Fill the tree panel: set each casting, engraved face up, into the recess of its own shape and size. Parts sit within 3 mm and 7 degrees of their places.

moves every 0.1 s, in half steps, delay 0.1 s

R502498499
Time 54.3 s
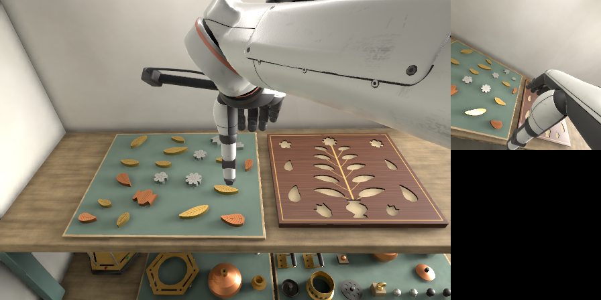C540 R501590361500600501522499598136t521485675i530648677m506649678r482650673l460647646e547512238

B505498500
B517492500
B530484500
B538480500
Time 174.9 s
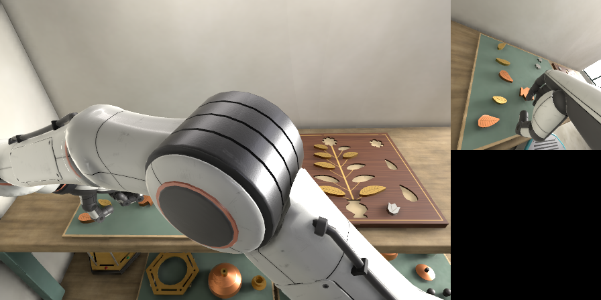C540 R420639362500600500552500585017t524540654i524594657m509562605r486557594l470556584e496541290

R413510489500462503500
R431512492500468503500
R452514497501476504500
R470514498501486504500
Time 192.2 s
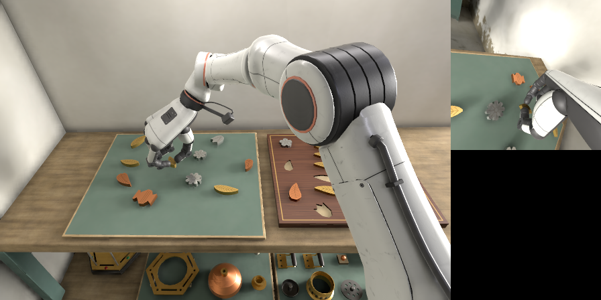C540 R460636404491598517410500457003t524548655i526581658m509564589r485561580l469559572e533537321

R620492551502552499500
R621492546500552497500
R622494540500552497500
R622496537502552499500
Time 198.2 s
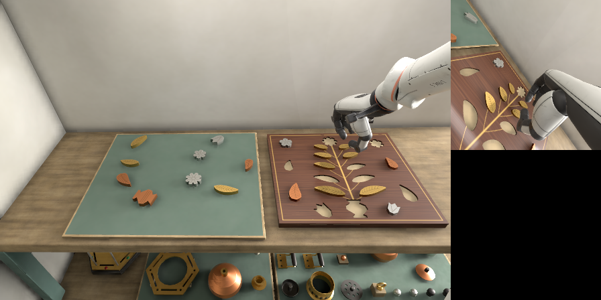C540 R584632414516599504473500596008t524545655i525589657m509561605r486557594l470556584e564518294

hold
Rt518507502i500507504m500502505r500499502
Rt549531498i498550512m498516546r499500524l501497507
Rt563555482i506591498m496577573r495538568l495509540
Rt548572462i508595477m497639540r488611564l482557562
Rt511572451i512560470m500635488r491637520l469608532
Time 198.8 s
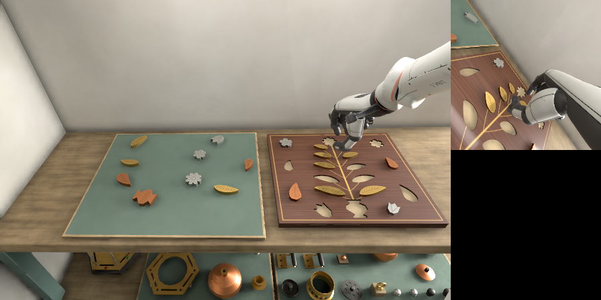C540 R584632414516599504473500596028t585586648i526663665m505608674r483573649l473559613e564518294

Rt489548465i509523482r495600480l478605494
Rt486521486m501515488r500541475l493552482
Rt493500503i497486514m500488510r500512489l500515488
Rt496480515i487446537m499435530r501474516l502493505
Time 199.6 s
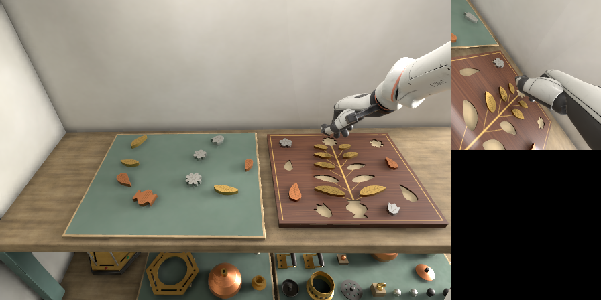C540 R584632414517599504473500596000t558597625i523592682m507569635r483571642l461581637e564518294

Rt480477492i500488497m501496489l507490467
Rt493496495i500494498m500499492r500500491l505500492
R496496498t497497498i500498499m500501493l502500495
R476492501i500498499
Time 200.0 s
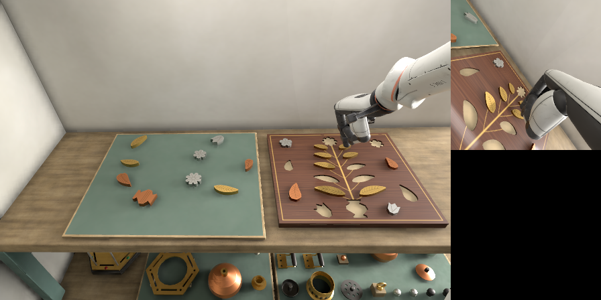C540 R583632414516599504473500596000t532565615i524569677m509561608r486557595l468554589e564517293

R449490506500504503500i500498500r500500499
R414490513499508506500i500499500
R388490518498510507500
R376490520498510507500
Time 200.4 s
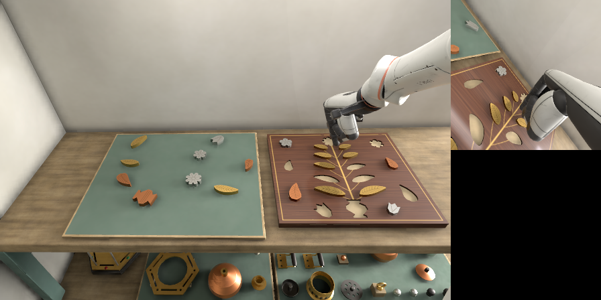C540 R569631416514599503477500597000t530563614i524568677m509562606r486557594l468555585e559517294

R372492520497512510500
R375492518500514513500
R375494518500516513500
R376494520500518513500
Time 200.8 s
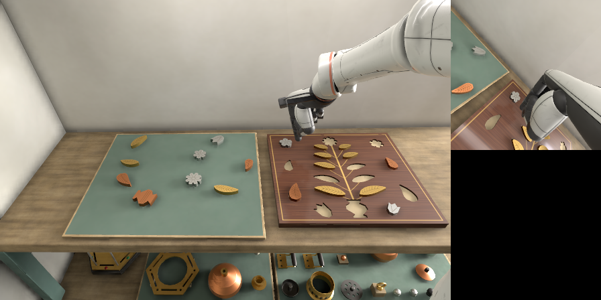C540 R541629421507600500486501599000t530563614i524568677m509562606r486557594l468555585e552519297

R376496520499518516500
R378498518501518517500
R378498518502520516500
R378498518502520516500
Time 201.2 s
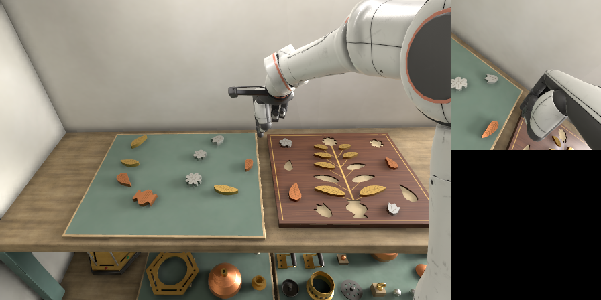C540 R513629426496600499500501600000t530563614i524568677m509562606r486557594l468555585e544522303

R379500517502520519500
R381502516503522520500
R379502517505524519500
R379502517507524520500
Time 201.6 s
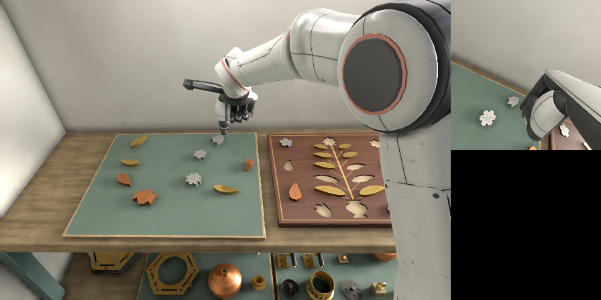C540 R485630430483599502516501599000t530563614i524568677m509562606r486557594l468555585e533528309

R377506517507526522500
R377508514507528522500
R378508515509528521500
R375508515511530521500
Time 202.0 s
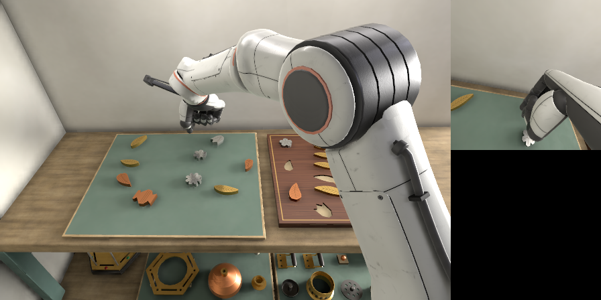C540 R458631435470595510536501593000t530563614i524568677m509562606r486557594l468555585e520537314

R380510514513530523500
R386510512514528522500
R396510512515526519500
R416510509512522516500
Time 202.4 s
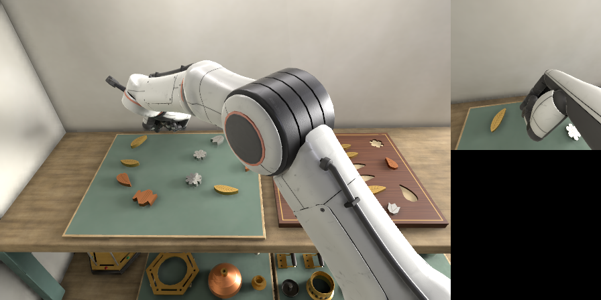C540 R431633439460588526555501584000t530563614i524568677m509562606r486557594l468555585e506552318

R431512505510520513500
R452510504509514508500
R467512503508510507500
R478510501505506506500
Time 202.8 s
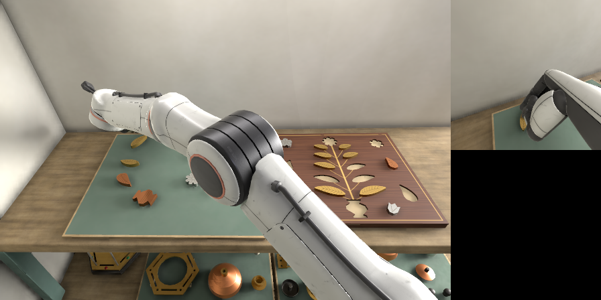C540 R417636442457583537565500576000t530563614i524568677m509562606r486557594l468555585e497564319

R487510500
R494504499501500502500
hold
hold
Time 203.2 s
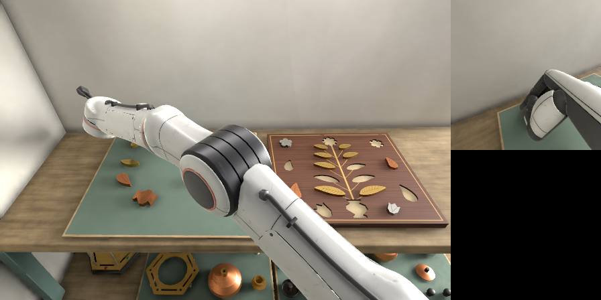C540 R414638442456581539567500574000t530563614i524568677m509562606r486557594l468555585e496567319

hold
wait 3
R503496498
hold
R504496499
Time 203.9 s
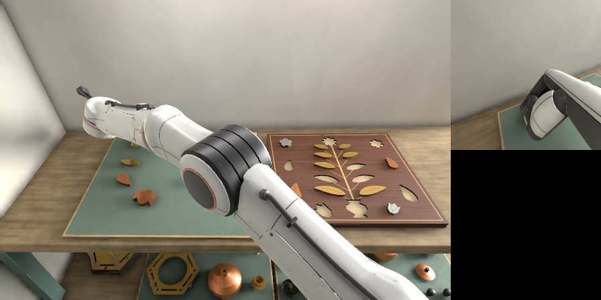C540 R414638442456581539567500574000t530563614i524568677m509562606r486557594l468555585e496567319

hold
hold
R500512497
R500524497502502499500
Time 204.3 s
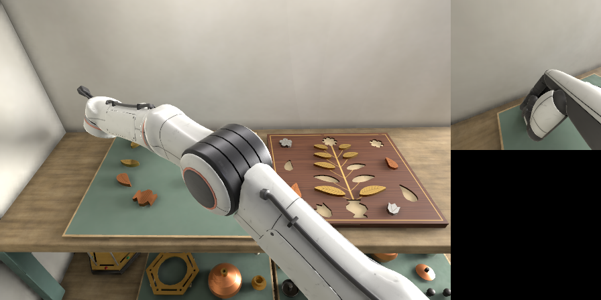C540 R414639442456581539567500575000t530563614i524568677m509562606r486557594l468555585e496567319

R502524499
R503512498
R507500492
R513498485
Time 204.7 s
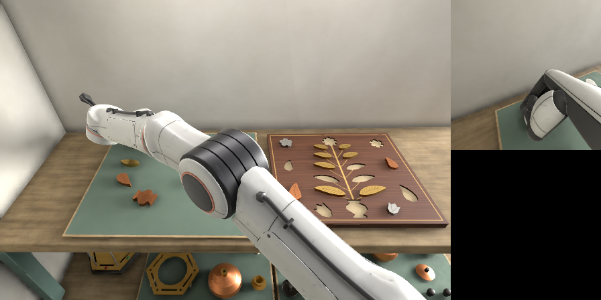C540 R415643442457581540567500574000t530563614i524568677m509562606r486557594l468555585e496568320

R520496477
R526498472i500499500
R528498471
R528498471
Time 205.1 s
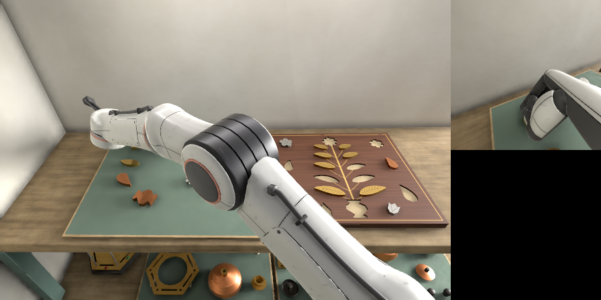C540 R420643437457581540567500574000t530563614i525567677m509562606r486557594l468555585e499559317

R528496471
R528496471
R528498471i500502501
R526498472
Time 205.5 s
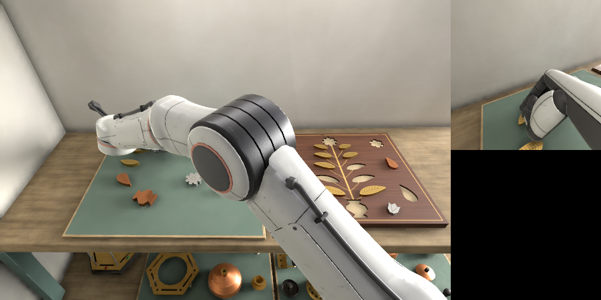C540 R426643431457581540567500574000t530563614i525567677m509562606r486557594l468555585e502551313

R522496476
R517496482
R507494492
R500488500
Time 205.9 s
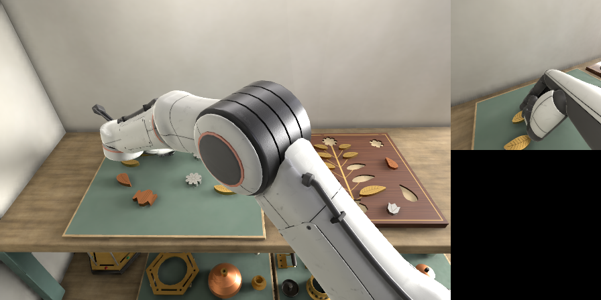C540 R429643427457581540567500574000t530563614i525569677m509562606r486557594l468555585e504547311

R498468501
R500452500
R502464499
hold
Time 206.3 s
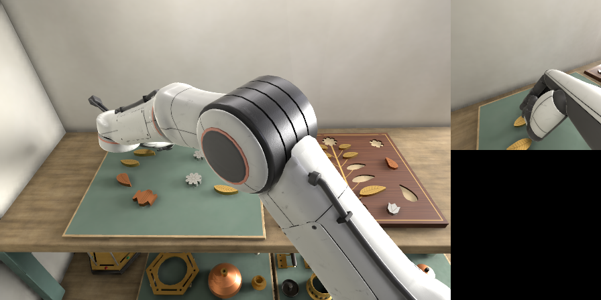C540 R428635428457581540567500574000t530563614i525569677m509562606r486557594l468555585e505545310

hold
hold
R502496499
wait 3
R502484499
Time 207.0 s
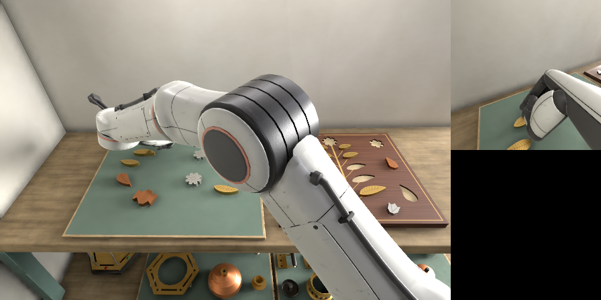C540 R428636428457581540567500574000t530563614i525569677m509562606r486557594l468555585e505545310

R502474499
R502478499
R500492497
hold
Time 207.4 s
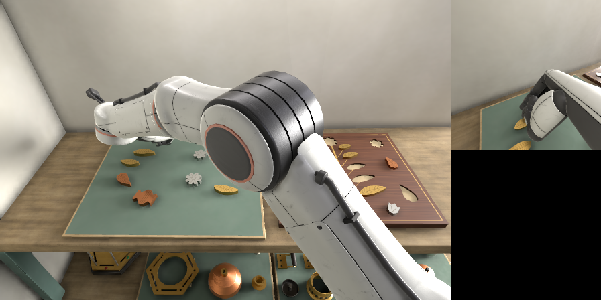C540 R428632428457581540567500574000t530563614i525569677m509562606r486557594l468555585e506543309

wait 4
Rt500500503i499504501
Rt499499521i497523505
Rt496477552i496552505l501500500
Rt493438558i498567499
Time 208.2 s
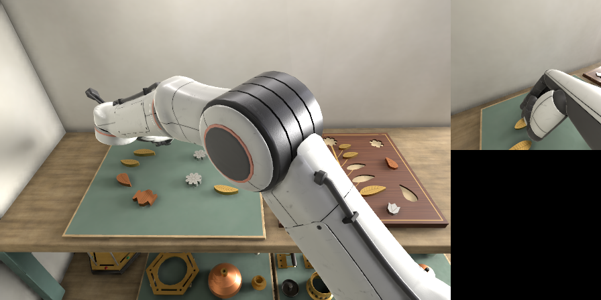C540 R428632428457581540567500574000t529563628i522584681m509562606r486557594l468555585e506543309

Rt493429536i500550495l502500500
Rt496448509i501529494
Rt498477497
Rt500492498
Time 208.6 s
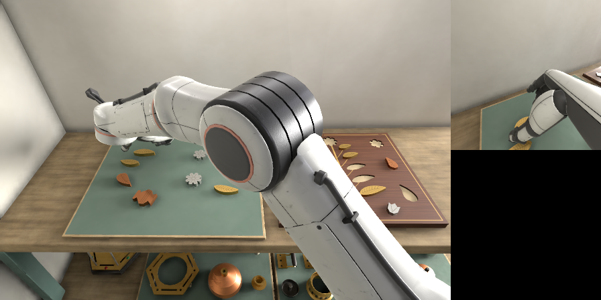C540 R428632428457581540567500574092t522489677i522643678m509562606r486557594l470555585e506543309

hold
hold
hold
R502498499500498500500t500508501i500496501
R500500497498494497500t500514501i500491501
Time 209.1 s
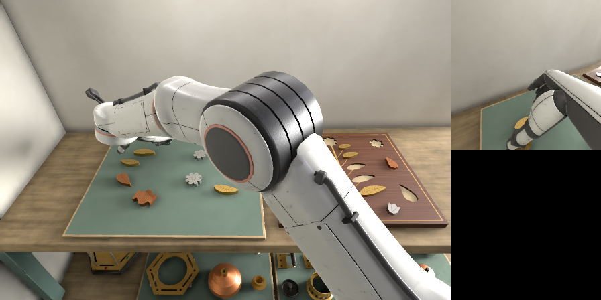C540 R428632428457581540567500574098t522485675i522647677m509562606r486557594l470555585e506543309

R500502497495490494500t499516501i499488501
R498502497495488494500t499513500i499490499
R498504497492488493500t500513500i500490499
R500504497494488492500t500513500i500489500
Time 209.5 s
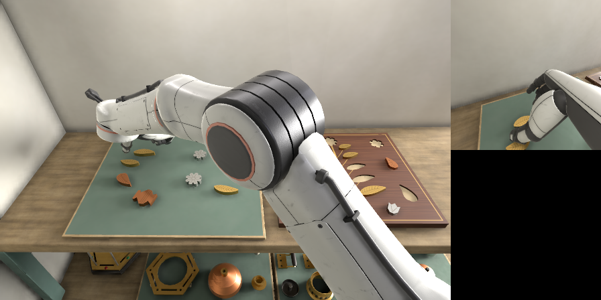C540 R428633427458584534562499579072t521504677i521631678m509562606r486557594l470555585e506544310

R500502497494488492500t500513500i500487500
R500502497494488492500t500511498i500487500
R499500498495488494500t500509494i500488494
R499502498495488494500t500509487i500488485
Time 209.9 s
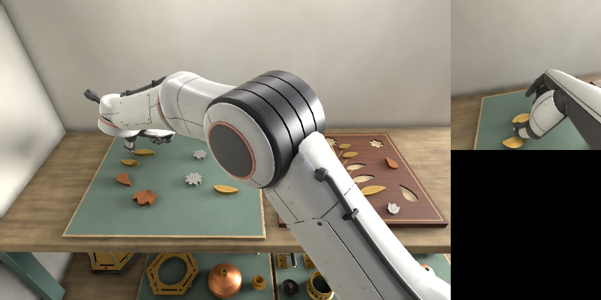C540 R427635427461588526554500584047t521520675i521615678m509562606r486557594l470555585e507544311

R498500497497488492500t501508485i502488480
R498500497495488491500t500503492i502490486
R499500498495488491500t501505491i502490494
R499500498497488492500t502510494i501497499
